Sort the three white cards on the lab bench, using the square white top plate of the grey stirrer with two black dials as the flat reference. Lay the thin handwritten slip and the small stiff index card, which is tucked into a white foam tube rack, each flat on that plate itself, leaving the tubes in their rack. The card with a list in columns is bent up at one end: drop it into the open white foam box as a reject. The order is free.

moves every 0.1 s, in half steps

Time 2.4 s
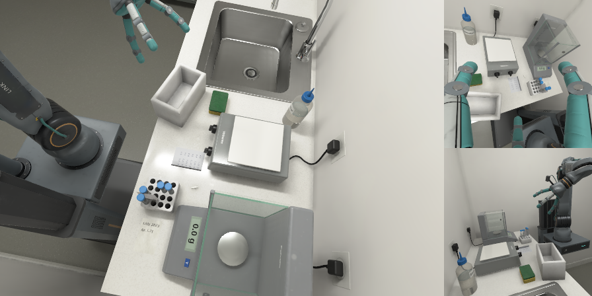C566 R470608368556562446429503430142t500418647i571541647m429541647e391557338

Rt500501500i499500500m501500500
R503500488501496503500t500512500i490494500m510494500
R506502468502488504500
R510504442503480509500t500510499i491495499m509495499
R512506419505472511500t500507499i491495499m509495499
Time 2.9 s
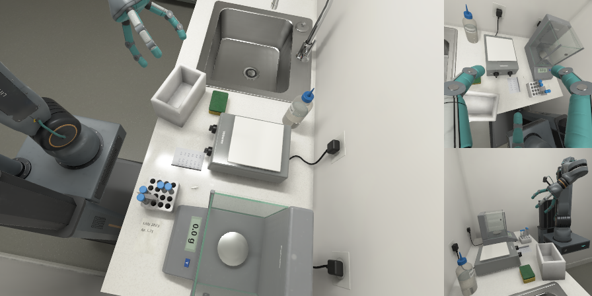C566 R471608362558565450434501425121t500431647i559534647m441534647e388557333

R517508398506464516500t500506500i490495500m510495500
R520512382508456520500t500505500i490494500m510494500
R521512370508452520500t500506500i489494500m511494500
R521512370510452518500t500507500i490494500m510494500
R521508377508454517500t500508500i490494500m510494500
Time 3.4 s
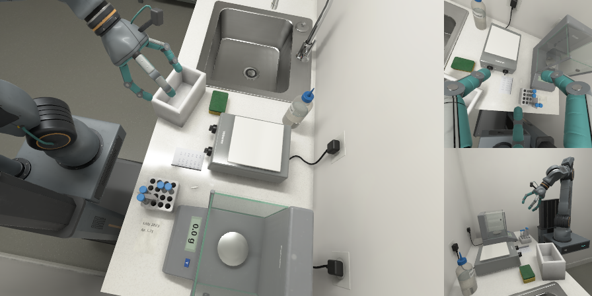C566 R475612337559576473461498408090t500442646i544525647m456525647e368560324

R522506387507458514500t500509500i490494500m510494500
R521504399506464513500t500509500i490494500m510494500
R518504414505470511500t500509500i490494500m510494500
R514504435503476507500t500511500i490494500m510494500
Rt500512500i489494500m511494500
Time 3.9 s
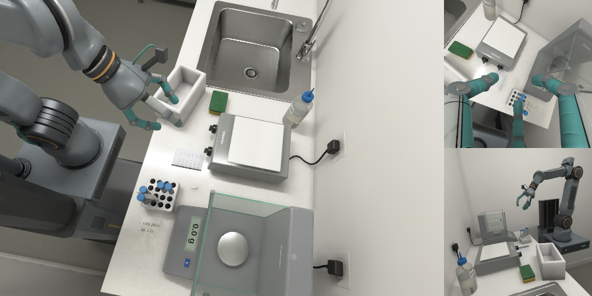C566 R479613319557582491483500401057t500457647i529517647m471517647e365560337

R503500485t500512500i489494500m511494500
Rt500512500i489494500m511494500
Rt500512500i490494500m510494500
Rt500512500i495497500m505497500
Rt500512500i496498500m504497500
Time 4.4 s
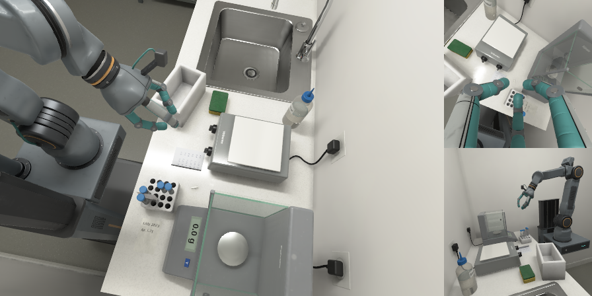C566 R479613318557582491485500401024t500476647i516509647m484509647e366560339

Rt500502499i495497498m504497498
Rt500509496i485491492m515491492
R502500504t500503499i496498498m504498498
Rt500512496i489493493m512493493
Rt500518491i481489486m519489486
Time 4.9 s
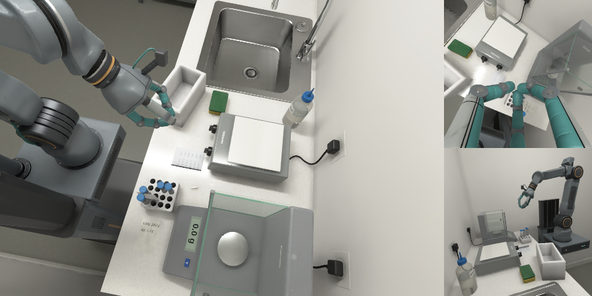C566 R479613318557582491485500401000t500488643i506502642m494502642e366560338

Rt500497502i504503503m496503503
Rt500494504i508507505m492507505
Ri508507505m492507505
Rm495504502
Ri502501501
hold
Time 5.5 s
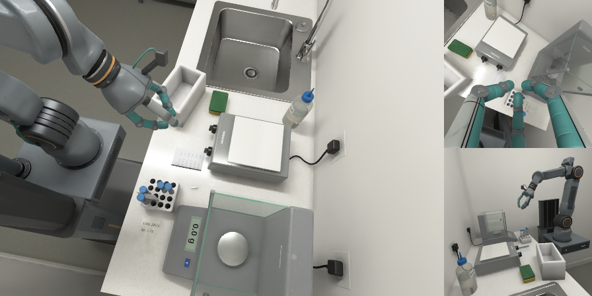C566 R479613318557582491485500401016t500484646i513508647m486508646e366560338

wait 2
R502506501e502508501
R502516501e502518501
R500528500e502530501
R500538500e500540500
R499550502e500548500
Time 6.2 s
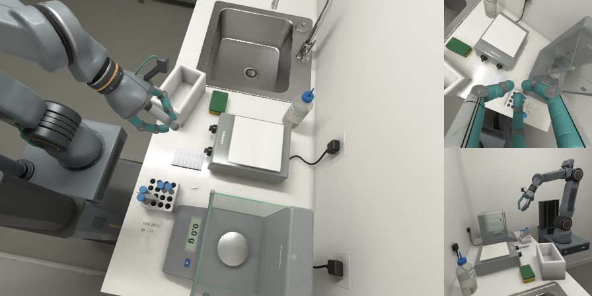C566 R479618318557582491485500401016t500484646i513508647m486508646e366564338

R501560503e503552499
R501564503e503554499
R502562501e503554499
R502556501e503554499
R502554501e502554501
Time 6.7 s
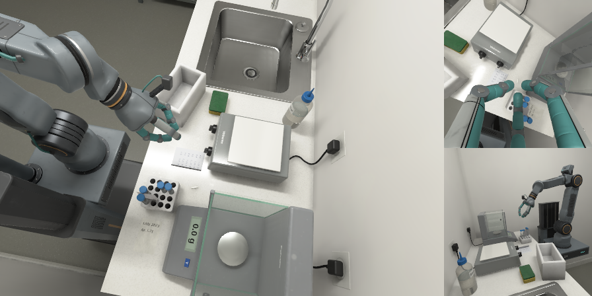C566 R479631318557582491485500401016t500484646i513508647m486508646e367575338

R502550501e500554500
R500552500e500554500
R500550500e500554500
R499552502e500554500
R501550503e500554500
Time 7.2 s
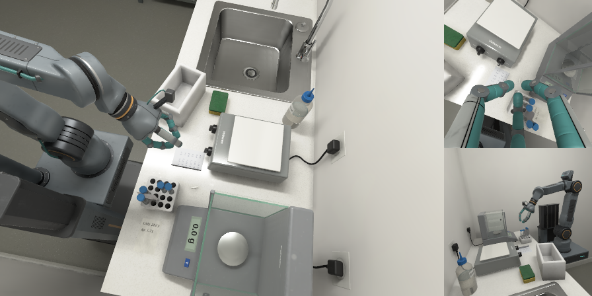C566 R479642318557582491485500401016t500484646i513508647m486508646e366586338

R501554503e503554499
R502552501e503554499
R502554501e503554499
R502554501e502554501
R500552500e502554501
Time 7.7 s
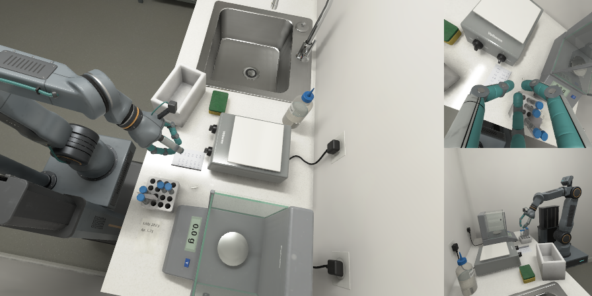C566 R479654318557582491485500401016t500484646i513508647m486508646e367597338

R500552500e500554500
R500552500e500554500
R501552503e500554500
R501552503e501554498
R501552503e503554499
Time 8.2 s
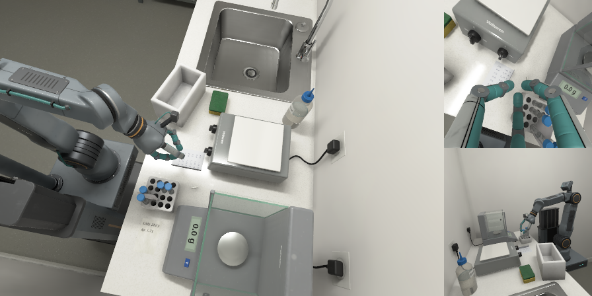C566 R479665319557582491485500401016t500484646i513508647m486508646e366608338

R500552500e502554501
R500552500e502554501
R500552500e502554501
R502548501e503554499
R502538501e503552499
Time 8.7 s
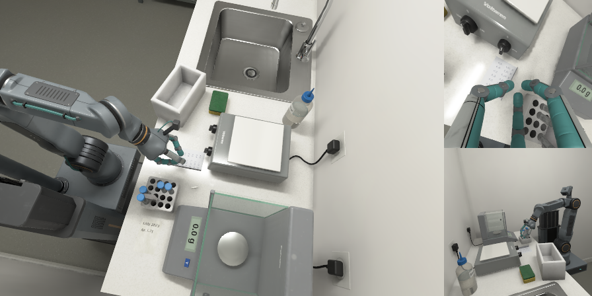C566 R479675318557582491485500401016t500484646i513508647m486508646e366620338

R502526501e503538499
Re500522500
R499506502
hold
hold
R502502501
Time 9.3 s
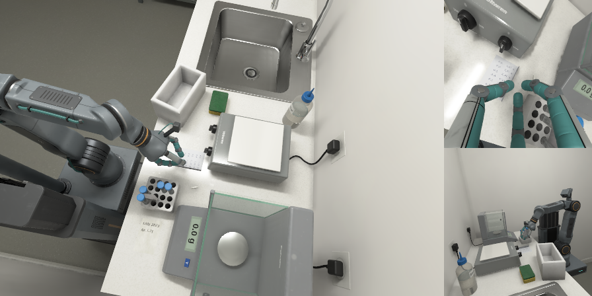C566 R479678318557582491485500401016t500484646i513508647m486508646e366625338

hold
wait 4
R504518501
R510540499501502503500
R516562501
R519570500500504500500
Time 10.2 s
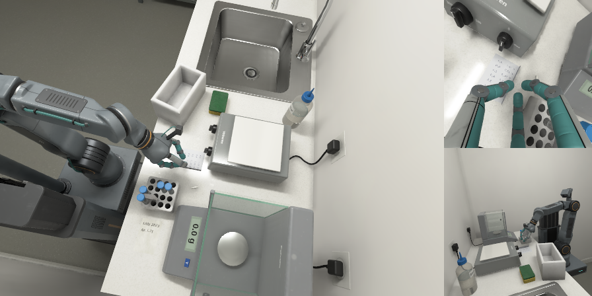C566 R481683318556582491484500401016t500484646i513508647m486508646e368624338

R513570502
R509560501500502500500
R504544501
R502528501
hold
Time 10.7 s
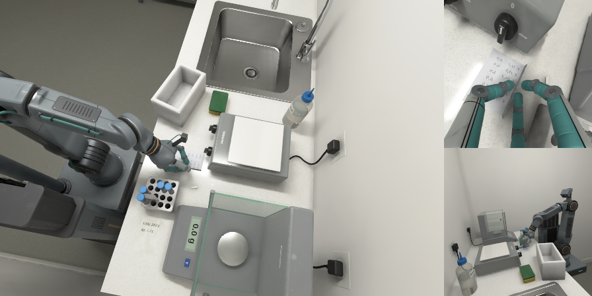C566 R483695318556582490483500401016t500484646i513508647m486508646e372623337

hold
hold
hold
R503500499t500505500i495497500m504497500
hold
R503502499t500505500i495497499m504497500
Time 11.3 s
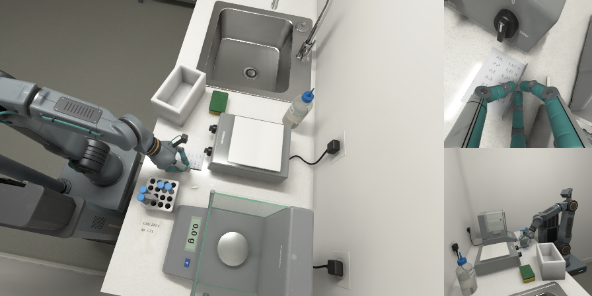C566 R483696318556582490483500402008t500488646i510506647m489506647e373623337

R502502501498500499500t500505500i494497499m505498500
Rt500504500i495497500m505498500
R500502500t500505500m505497500
R500504500t500504497i494496496m506496496
Rt500514491i481489485m519489486
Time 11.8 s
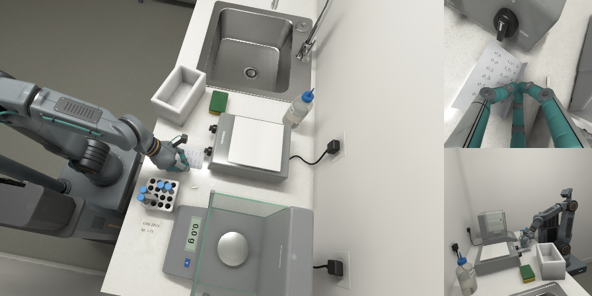C566 R483696318557582490483500401000t500492646i506503647m493504647e373623337

Rt500523483i471483473m529483473
Rt500526482i469482471m532482470
hold
Rt500524483
hold
hold
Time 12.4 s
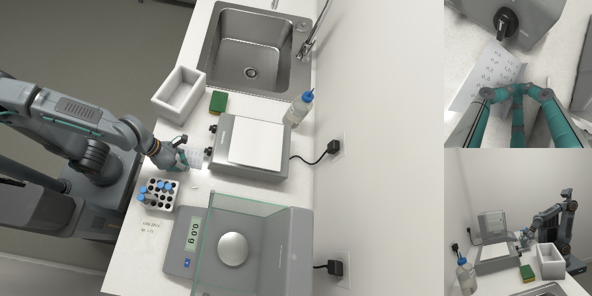C566 R483696318557582490483500402000t500494645i504502645m494503646e373623337

R488486504
R478470507502500501500
R471442515
R476418522i471483472
R486392532
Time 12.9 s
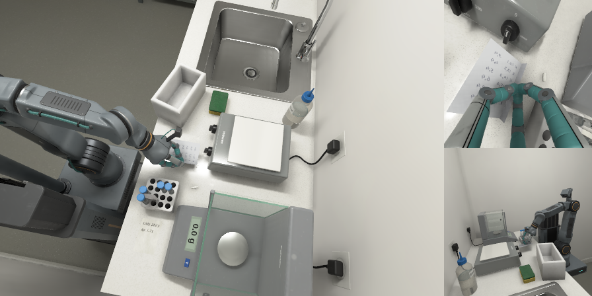C566 R478687321556582490483500402000t500494645i504502645m494503646e367625337

R497374544498498499500
R506366564492488497500
R510370583487474494500
R509400602476454489500
R507436613468438486500
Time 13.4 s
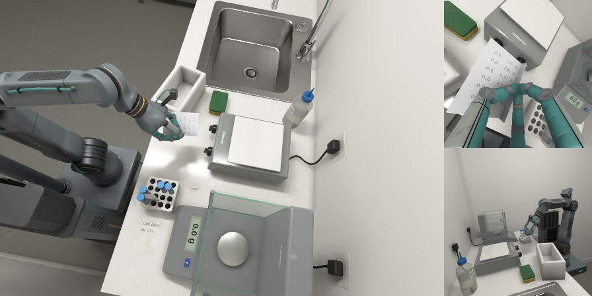C566 R479662336561579493499491400000t500494645i504502645m494503646e365625332

R507466617462428485500
R507478617461424484500
R507486617459422482500
R508486615459422482500
R508488615461422484500
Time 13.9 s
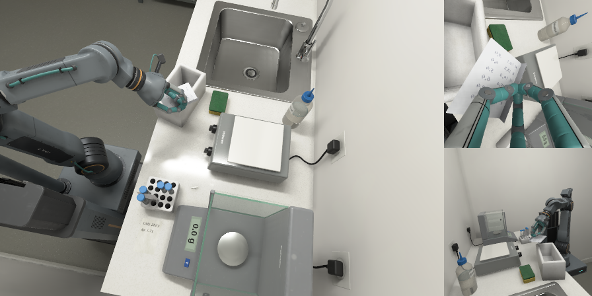C566 R481657360570571506546461420000t500494645i504502645m494503646e366625325

R507488613461424484500
R506496607463428483500
R507506595467436485500
R505530573476450489500
R504550548484466495500
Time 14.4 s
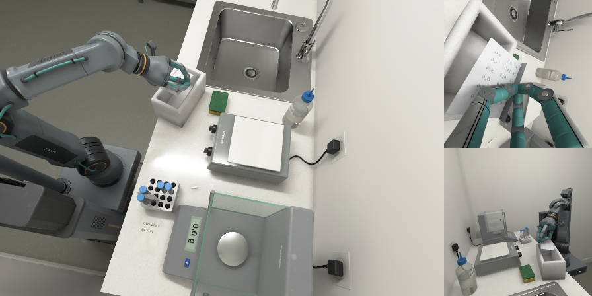C566 R482658380571567522569440460000t500494645i503502645m494503646e372624323

R501554527492482497500
R501546513
R499528504
hold
hold
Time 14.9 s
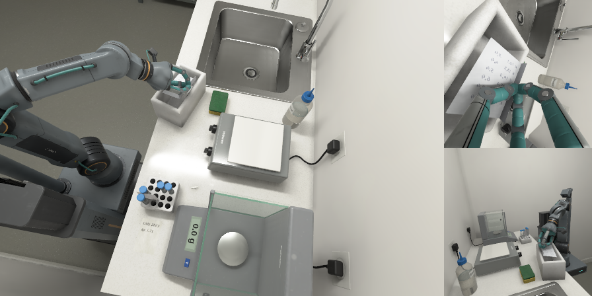C566 R482666383570567525571439465000t500494645i503502645m494503646e373624324

hold
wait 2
Rt500492499i503502499m499501497
Rt500491498i509505501m493505500
Rt500491498m483511507
Rt500492500i509506503m483510507
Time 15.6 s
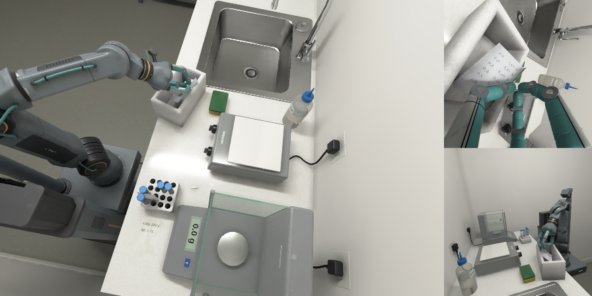C566 R482666383570567525571439465011t500486643i510505645m487508647e373624324

Rt500497503m482510505
Ri503502501m482511503
Rm482511502
Rm481511500
Rt500500501m481511499
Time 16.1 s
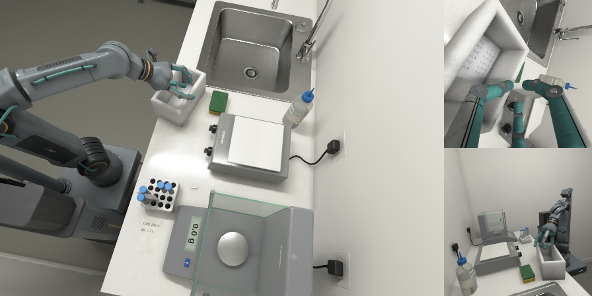C566 R482666383570567525571439465039t500483646i515509647m459524654e373624324

Rm481511497
Rm481511496
Rm484509495
Rm488507495
hold
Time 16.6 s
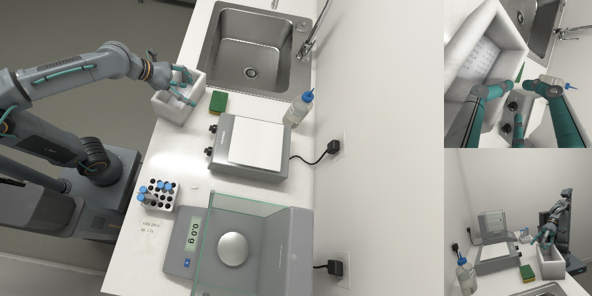C566 R482666383570567525571439465059t500483647i515509647m432539649e373624324

R502490497
R504472486
R509448472
R513428458503502499500
R516428439511514502500
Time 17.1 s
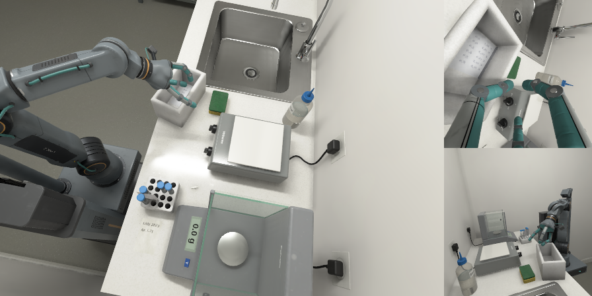C566 R483659379570567525571439465062t500483647i515509647m429541647e371624324

R522444416520534506500
R523466393532552509500
R520482379540564512500
R514492370542570513500
R506496363543572514500
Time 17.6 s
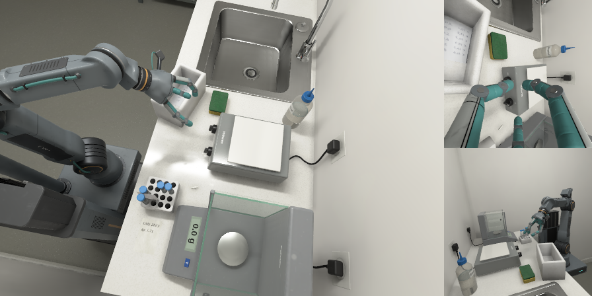C566 R487651357572567515556455431062t500483647i515509647m429541647e367625329

R496498356543572514500
R485500351544572513500
R472500350543572514500
R459500351543572514500
R448500353543572514500
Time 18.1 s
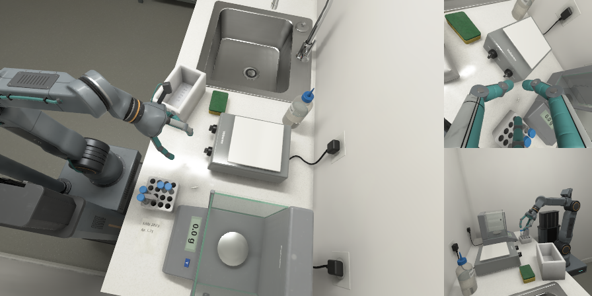C566 R484651326569572501516487402062t500483647i515509647m429541647e365625338

R438498358543572514500
R428498366543572514500
R421500373543572514500
R422510386541568515500
R428528405536562514500
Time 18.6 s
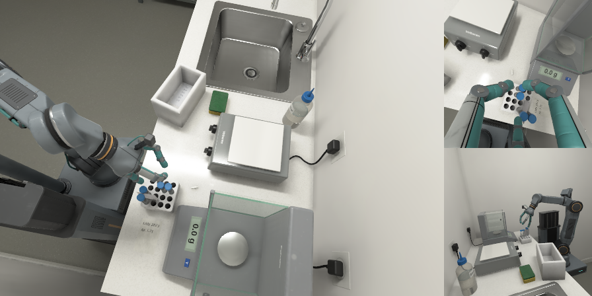C566 R469652298560579493466518408062t500483647i515509647m429541647e371625347

R444546429528548511500
R462562456519534508500
R479562477
R491554492505508503500
R497536498
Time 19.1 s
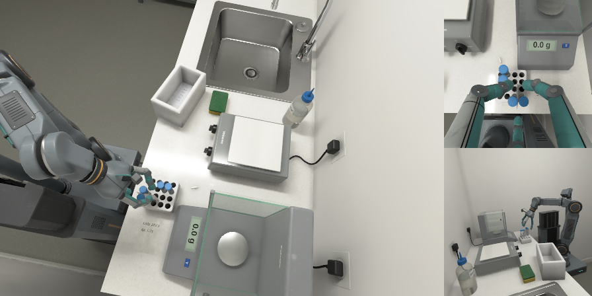C566 R461663288554583491445528422062t500483647i515509647m429541647e374624350

R500520500
hold
hold
hold
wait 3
R500506500
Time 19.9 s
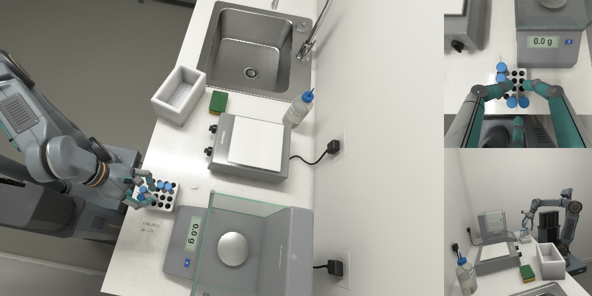C566 R461665288554584491444528422062t500483647i515509647m429541647e374624350

R499512502497502501500
R499522502
R499528502
R500532500
R500532500
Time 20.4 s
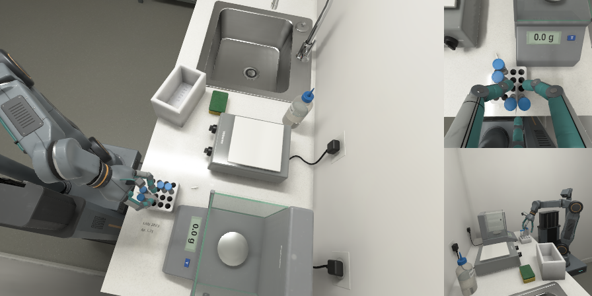C566 R461670288554584490443527422062t500483647i515509647m429541647e373625351

R502526501
R502518501
hold
hold
hold
hold
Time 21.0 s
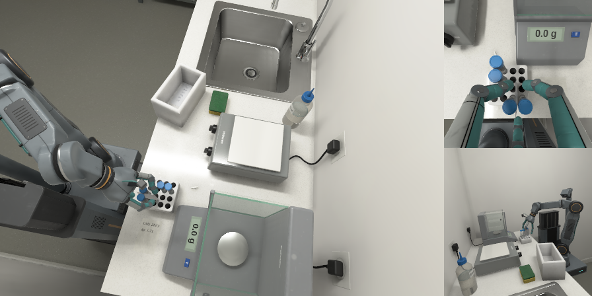C566 R461674288554584490443527422062t500483647i515509647m429541647e373625351

Rt500511499i491495499
hold
Ri492495499
hold
Rt500502499i496497498
